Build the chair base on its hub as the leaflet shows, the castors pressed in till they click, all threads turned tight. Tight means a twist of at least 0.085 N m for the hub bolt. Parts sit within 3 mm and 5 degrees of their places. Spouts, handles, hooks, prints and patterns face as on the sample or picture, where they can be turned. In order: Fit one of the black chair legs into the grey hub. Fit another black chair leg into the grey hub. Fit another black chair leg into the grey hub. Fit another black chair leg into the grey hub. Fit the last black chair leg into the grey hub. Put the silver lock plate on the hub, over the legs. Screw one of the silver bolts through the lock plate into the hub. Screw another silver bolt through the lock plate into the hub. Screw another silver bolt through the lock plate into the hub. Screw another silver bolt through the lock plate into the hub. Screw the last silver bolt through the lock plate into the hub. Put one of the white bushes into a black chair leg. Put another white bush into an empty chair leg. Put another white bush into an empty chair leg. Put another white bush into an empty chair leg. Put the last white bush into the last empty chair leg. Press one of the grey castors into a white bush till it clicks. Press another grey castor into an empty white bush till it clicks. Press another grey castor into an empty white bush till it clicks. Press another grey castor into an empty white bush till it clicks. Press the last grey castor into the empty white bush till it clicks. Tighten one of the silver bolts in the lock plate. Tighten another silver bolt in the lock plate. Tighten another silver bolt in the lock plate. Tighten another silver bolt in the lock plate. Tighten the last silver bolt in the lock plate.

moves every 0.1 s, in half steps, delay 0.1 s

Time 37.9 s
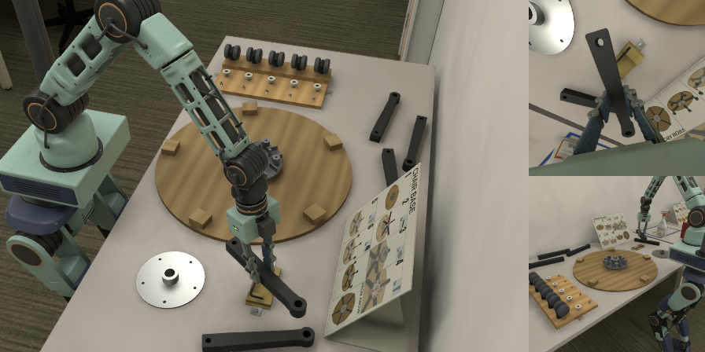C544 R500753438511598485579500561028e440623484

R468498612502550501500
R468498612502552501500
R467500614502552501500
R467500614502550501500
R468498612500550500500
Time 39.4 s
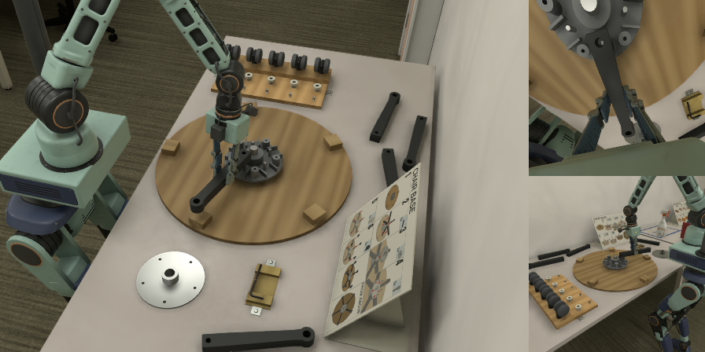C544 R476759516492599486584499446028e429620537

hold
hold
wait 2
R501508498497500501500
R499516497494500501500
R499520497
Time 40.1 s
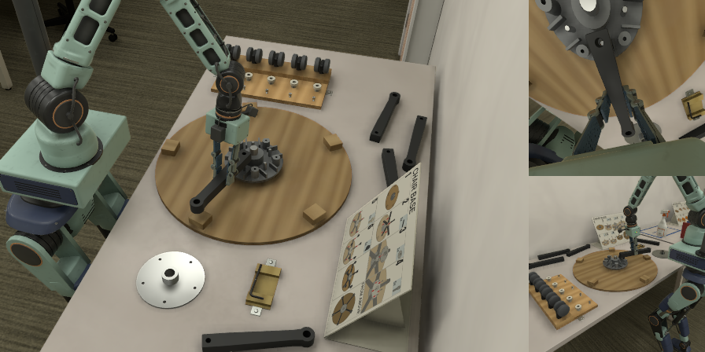C544 R476759516492598485584499446028e430621538

R500520500
R500520500
R500520500
R500518500
R500514500
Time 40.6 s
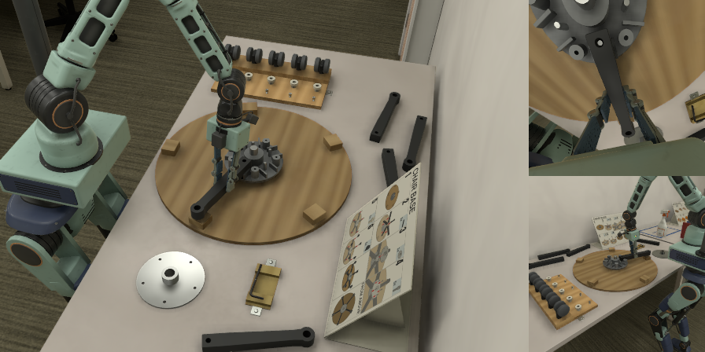C544 R477765516491598483584498446028e434625540

R500508500
hold
hold
R500500500500500500500
hold
hold
hold
R500498500
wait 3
R500500500500500500518
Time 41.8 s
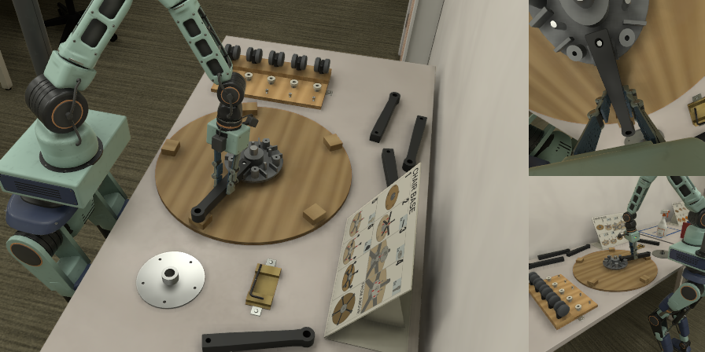C544 R477767516491598484584498446028e435626540

hold
hold
hold
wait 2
R500498500
R500484500
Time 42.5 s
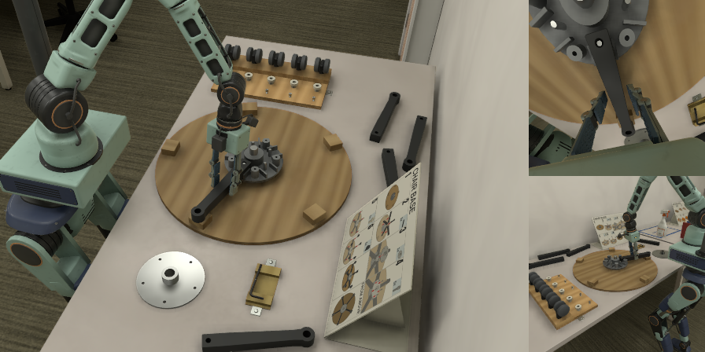C544 R477767516491598484584498446047e435626540

R498470499500500500503
R499456490500502500500
R504452474500506500500
R512464439503516499500
R519480406504524498500
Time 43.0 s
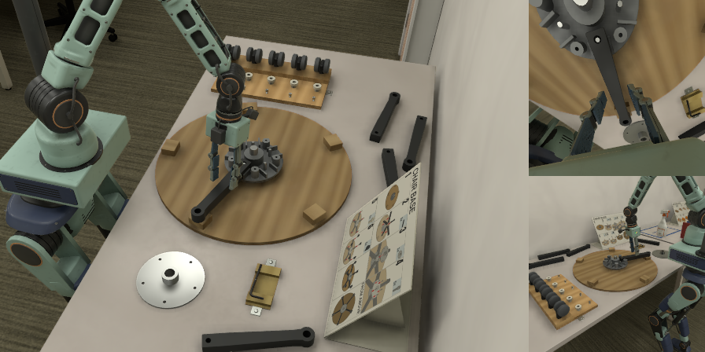C544 R477758513491598484583498444050e430620537

R522492389504526498500
R523498387504526498500
R523500387505528496500
R522500386503528495500
R522500386503528495500
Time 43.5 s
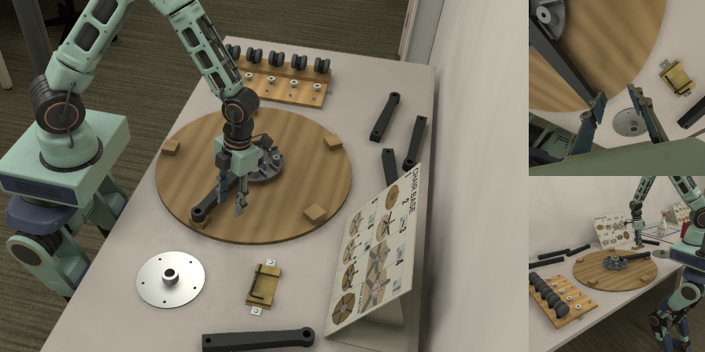C544 R483756485491599491567500425050e439621522

R520500388503528495500
R522500386501528494500
R523500387500526496500
R524500385500526496500
R522502386501528494500
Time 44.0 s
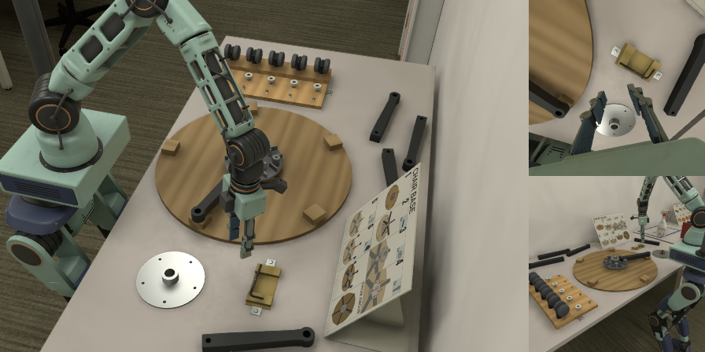C544 R489755453493600496545500411050e449628505

R522500386501528494500
R523500387501528494500
R523502387500528493500
R521510391500526493500
R517530409499522494500
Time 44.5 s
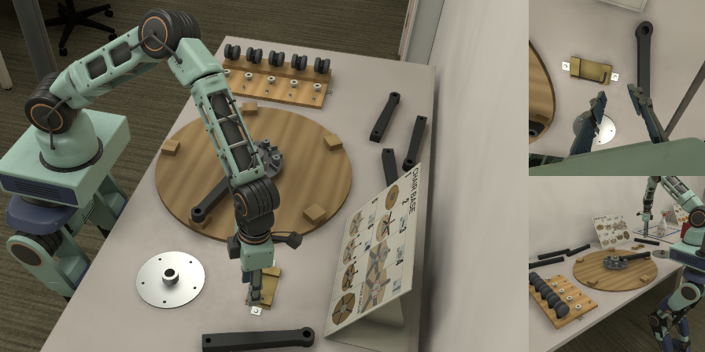C544 R495756422497600500519500402050e456640485

R513550430499516494500
R509552463498508496500
R504540486498504499500
R502520501
R502506501
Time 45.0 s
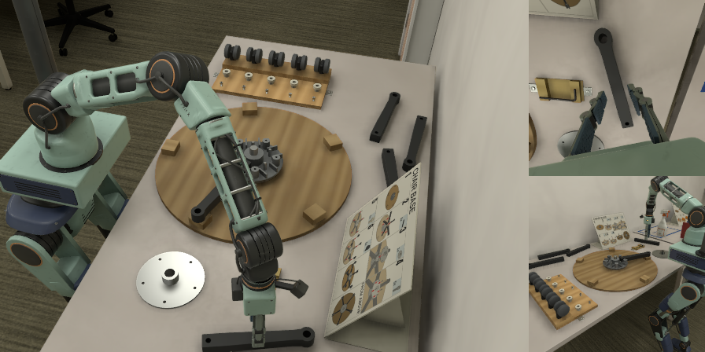C544 R498766406499600500506500400050e460653472

hold
hold
hold
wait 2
R498512499500500500489
R498522499
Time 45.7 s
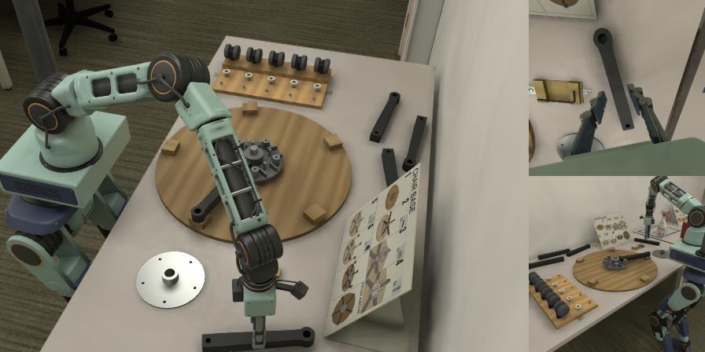C544 R498767406500600500506500400050e460653472

R498532499
R498536499
R498532499
R497522501
R500508500
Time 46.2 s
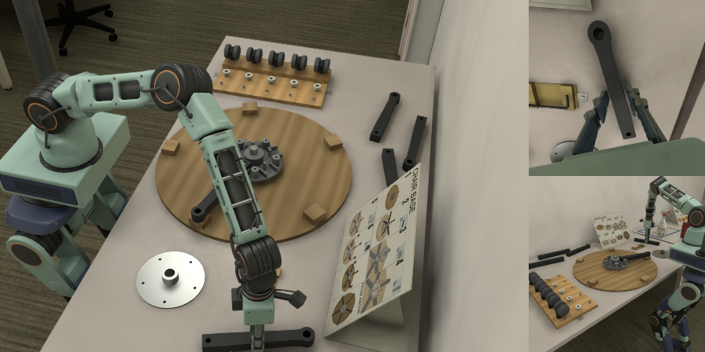C544 R498775406500600500506500400039e462658470

R500502500
R500500500501500498478
hold
hold
hold
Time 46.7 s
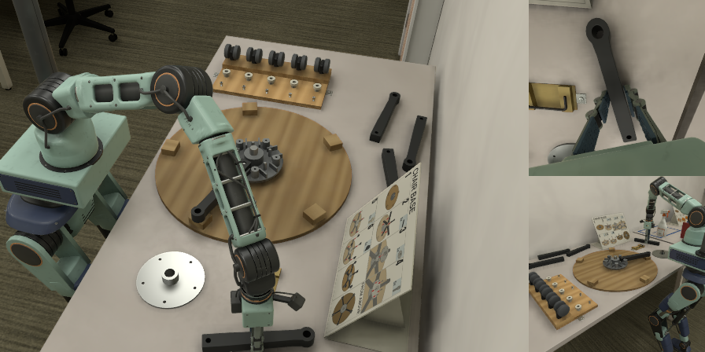C544 R497776406500600500506500400029e461658470

hold
hold
hold
hold
R500486500
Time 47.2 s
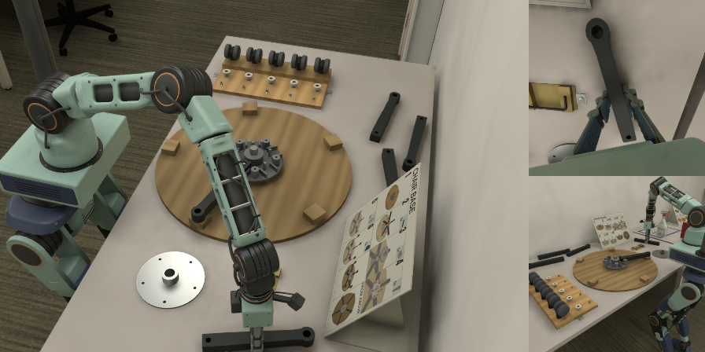C544 R497776406501600500506500400028e461658470

R500468500
R500442504498498499500
R499422516499496502500
R499410539499490502500
R499414566500484500500
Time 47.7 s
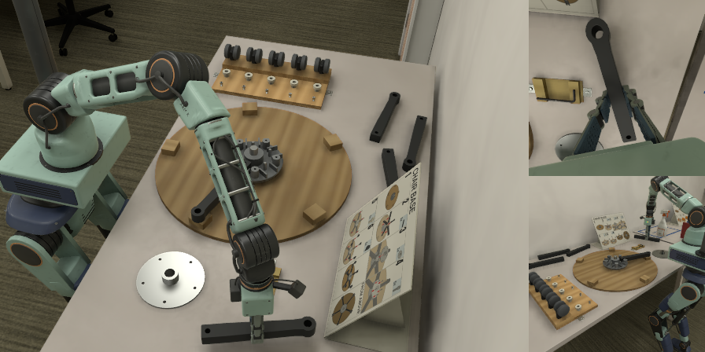C544 R497765408501600500508500400028e459650473

R498432591502478501500
R499456608502472501500
R500478618502470501500
R498492621501470503500
R497498618502470501500
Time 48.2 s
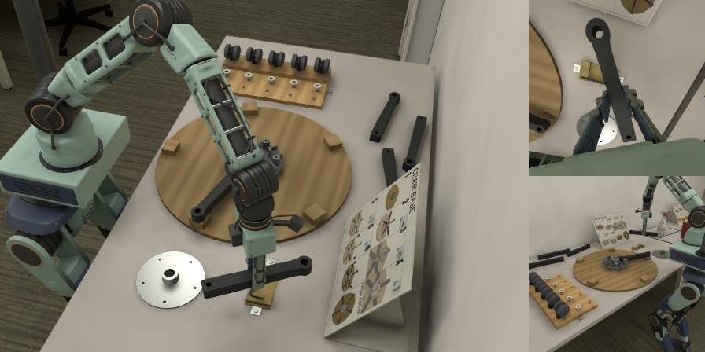C544 R497750433501600500529499404028e452632491

R499498619502470501500
R497498618502472501500
R499500619502470501500
R499498619502470501500
R499498619500470500500
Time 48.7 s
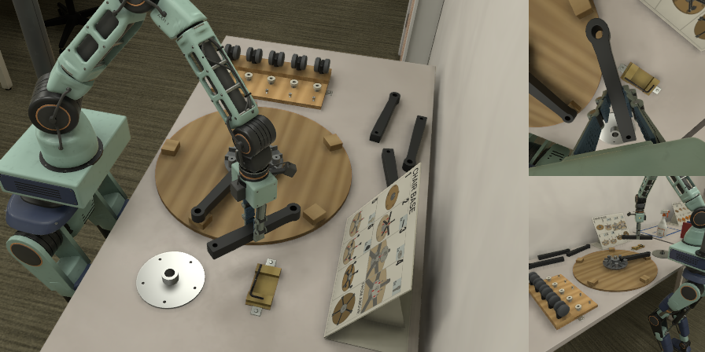C544 R496750465501600500555500416028e444623507

R499498619500470500500
R497498618502470501500
R499498619502472501500
R499500619502472501500
R497500618502470501500
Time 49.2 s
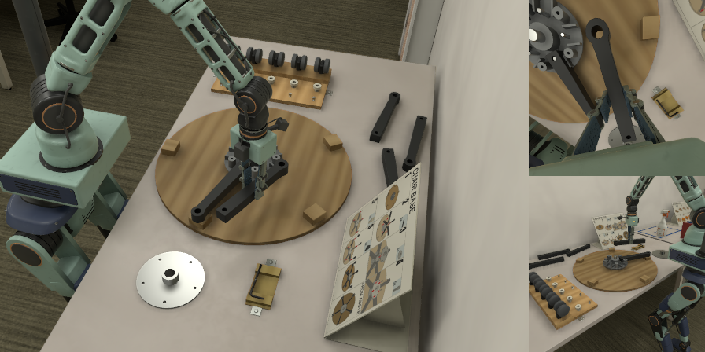C544 R496750498500600500576500435028e436619520

R497498618502470501500
R499496619501470498500
R499498619501470498500
R499498619502470501500
R499500619502472501500
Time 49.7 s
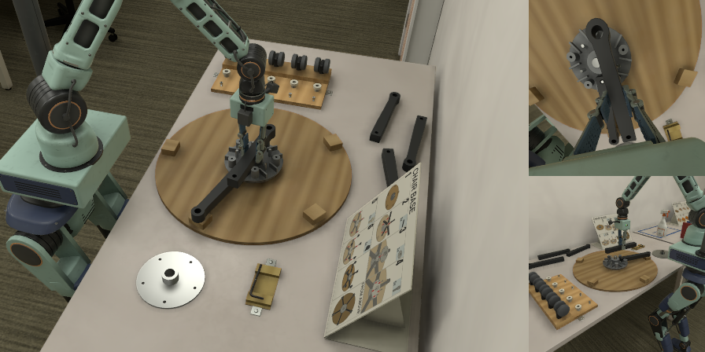C544 R495750531500600500592500460028e431619531

R499500619500472500500
R499498619501470498500
R498502617503470499500
R499508615503470499500
R499520608500474500500
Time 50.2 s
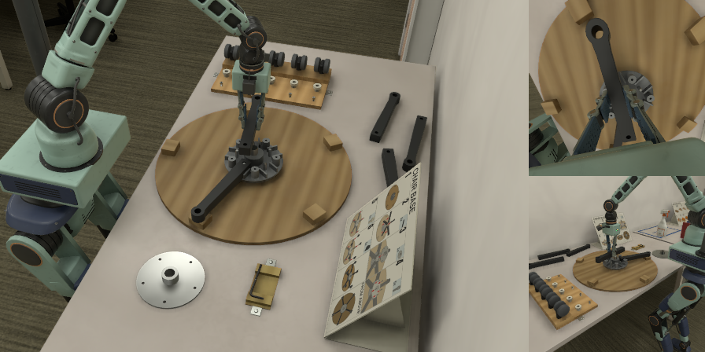C544 R494750564500600500599500487028e430624543

R497530595500478500500
R500534561503484499500
R501532529503492499500
R502518508
R499506502
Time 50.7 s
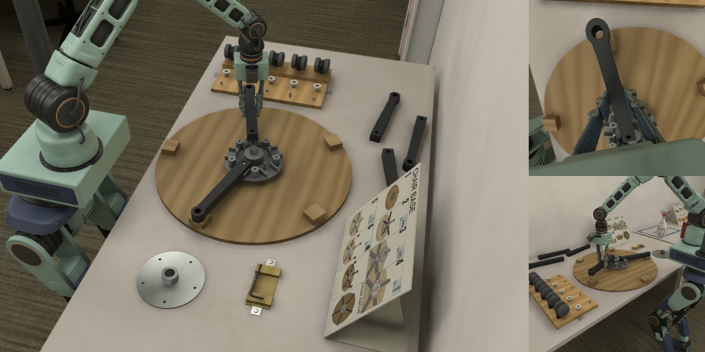C544 R494758585500600500600500505028e433633553

hold
hold
hold
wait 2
R503508499500498500500
R503516499
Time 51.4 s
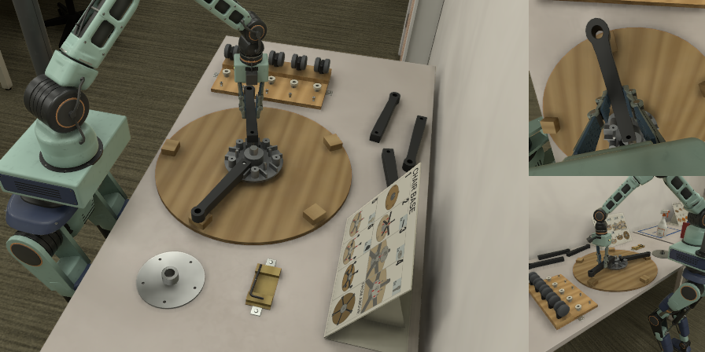C544 R494759585500600500600500504028e434633553

R500520500
R500518500
R500520500
R500520500
R500518500
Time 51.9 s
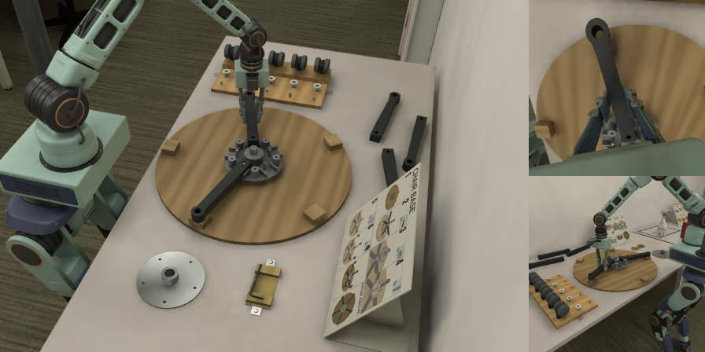C544 R494764585499600500600501505028e436636555

R501514498
hold
R500500500
hold
hold
R500500500500500500518
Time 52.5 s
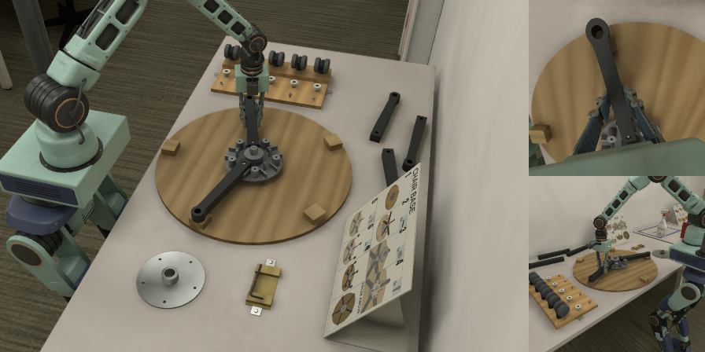C544 R494768585500600501600500505028e437638555

hold
hold
hold
hold
hold
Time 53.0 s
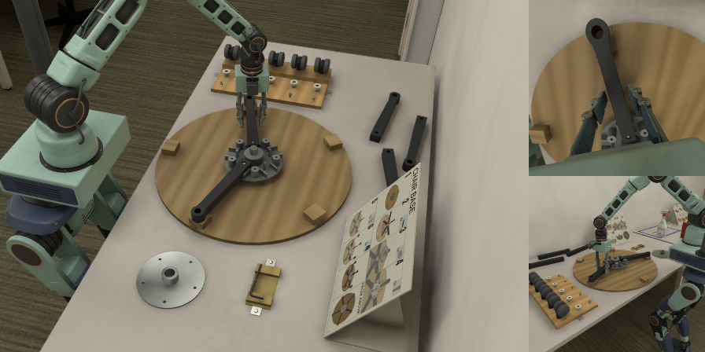C544 R494768585500600501600500505046e437638555

R500498500
R500484500
R501466498500500500504
R504448493
R513438482499502497500
R536442457499508497500
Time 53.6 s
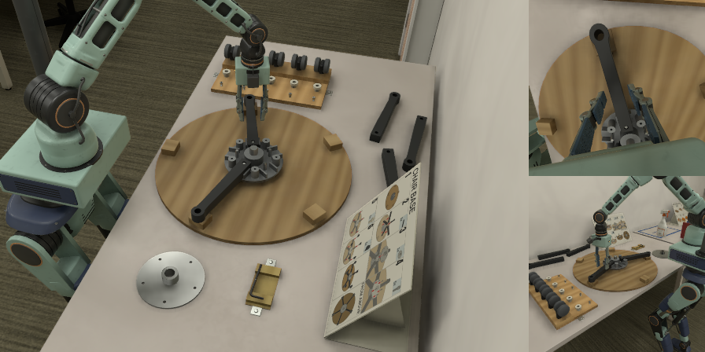C544 R495759584500600501600500505050e435634554

R560454431500512496500
R576472413500514496500
R579486408499514494500
R582494407499514494500
R579500408500514493500
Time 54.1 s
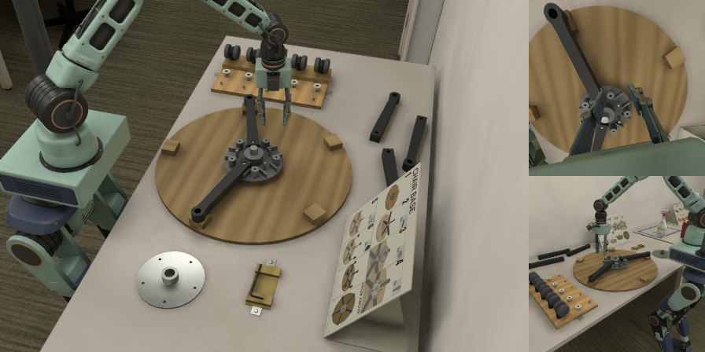C544 R513750563505600500600495493050e439631544

R580500406498516492500
R580500406498516492500
R582500407499514494500
R579500408499514494500
R573500413498514492500
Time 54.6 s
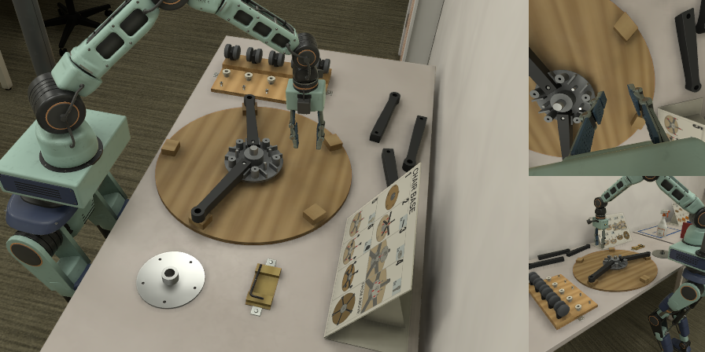C544 R535750538510599498597490479050e450637535

R564500427498512492500
R546500449499508494500
R527500468499506497500
R511498486
hold
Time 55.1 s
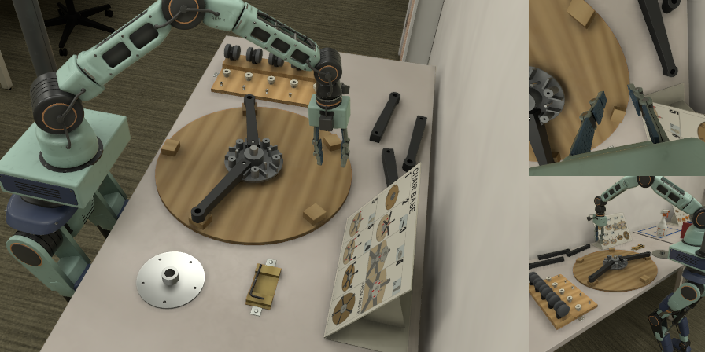C544 R548750522513599496595486471050e459644528

hold
hold
hold
hold
B500503500
B500506500
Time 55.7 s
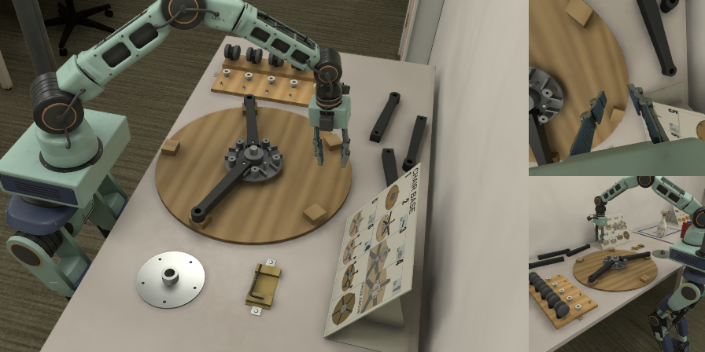C544 R548750522514599496595486471050e459644528

R502502501 B500509500
B500512500
B500515500
B500517500
B500520500
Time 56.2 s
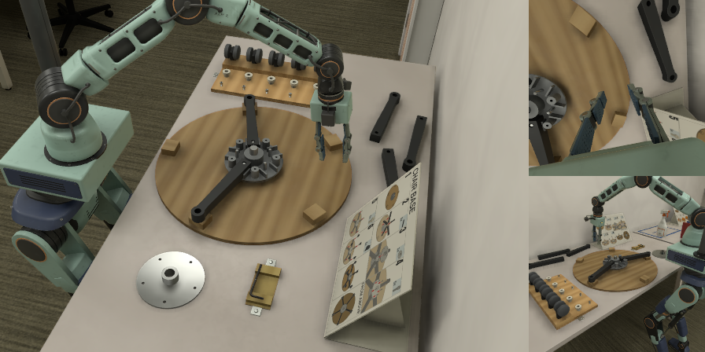C544 R550750529514599496595486471050e460645533

B500522500
B500525500
B500527500
B500529500
B500531500
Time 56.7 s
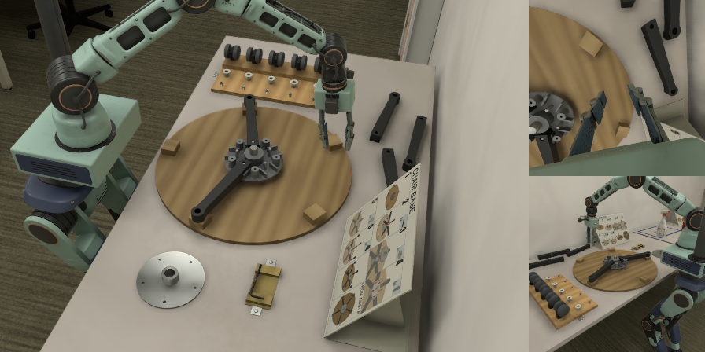C544 R554750541514599496595486471050e464645545

B499533500
B499534500
B500536500
B500537500
B500538500
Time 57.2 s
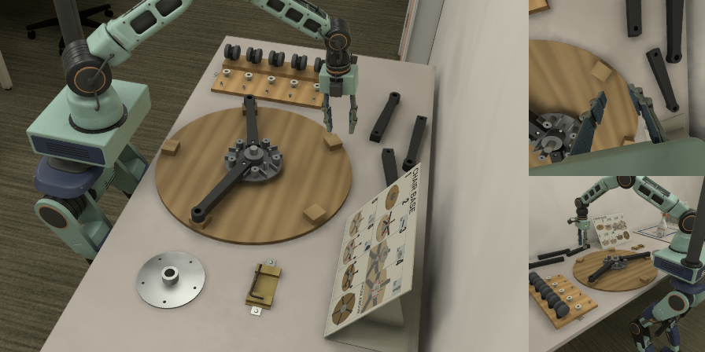C544 R558750559514599496595486471050e468645563

B500539500
B500539500
R500500500 B500539500
B500539500
B500539500
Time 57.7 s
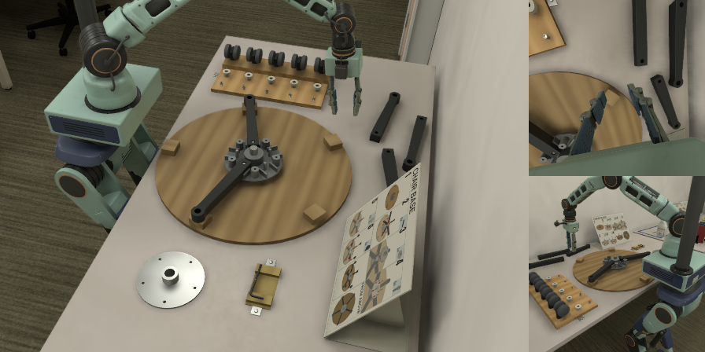C544 R564750580514599496595486471050e474645583

B500539500
B500538500
B499537500
B499536500
B500535500
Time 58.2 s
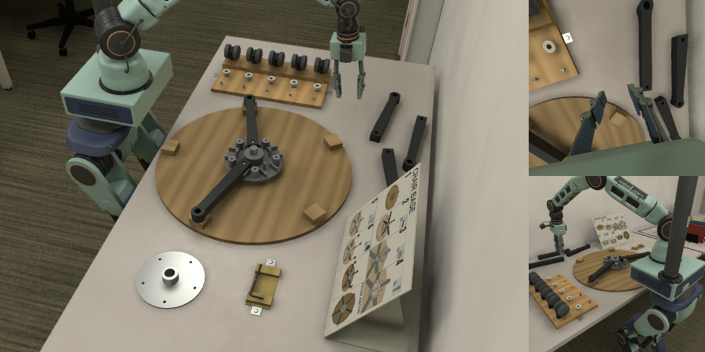C544 R570750600514599496595486471050e479644604

B500533500
B500531500
B500529500
B500528500
B500526499
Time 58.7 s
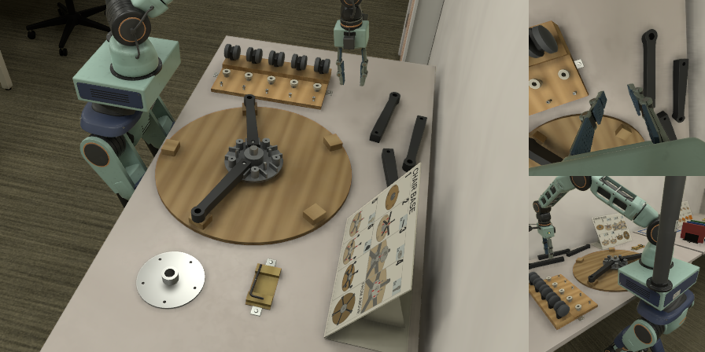C544 R574750617514599496595486471050e484644621

B500523500
B500520500
B500517500
B500515500
B500513500
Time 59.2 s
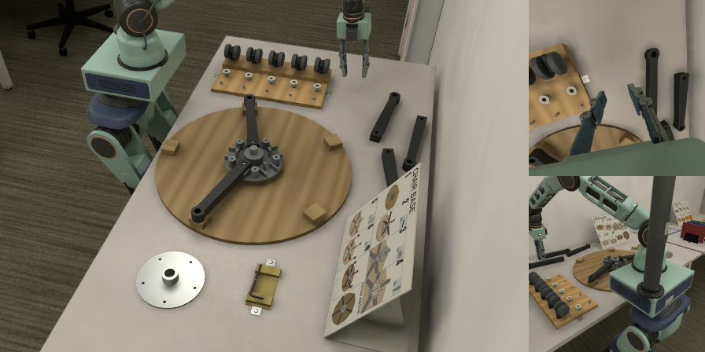C544 R577750628514599496595486471050e487644632

B500509500
B500506500
hold
hold
hold
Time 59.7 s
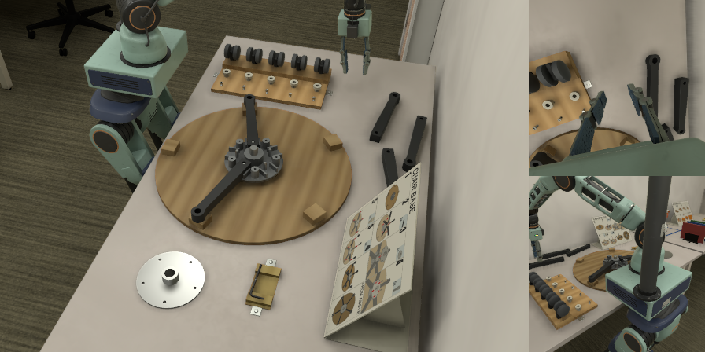C544 R578750631514599496595486471050e489644637

hold
hold
R506488494
R513476482500502500500
R532474461499506497500
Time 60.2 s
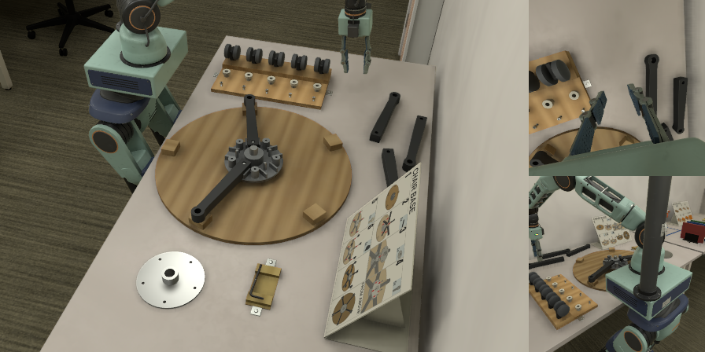C544 R579748630514599496595486471050e489644636

R549482441498510496500
R564492427499512494500
R570506419497514493500
R564536424497512493500
R555562435499510494500
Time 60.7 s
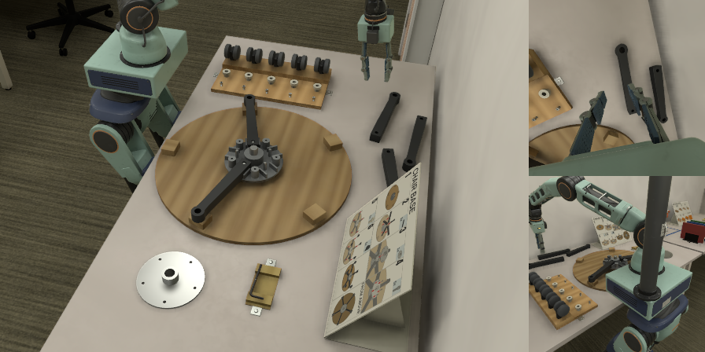C544 R594746613517598492590481462050e496654628

R537578459
R521582478499504497500
R510564492
R504542498
R503518499
